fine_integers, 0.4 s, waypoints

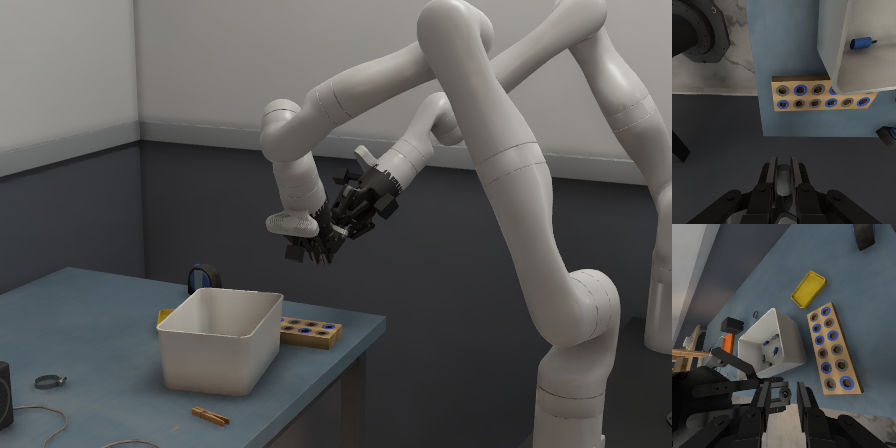R 595 79 209, 40 66 -64, 5 -71 -70, 27. L 592 129 184, 13 -57 -81, 98 18 2, 14. Camera -286 1543 680, 50 -83 -26, -86 -52 1
59464,7858,20901,-23157,1382,-5086,2736,59204,12945,18417,16663,19931,-5155,1360

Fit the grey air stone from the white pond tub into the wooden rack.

59297,8614,20020,-23237,1355,-5092,2737,59185,12963,18429,16689,19996,-5162,410
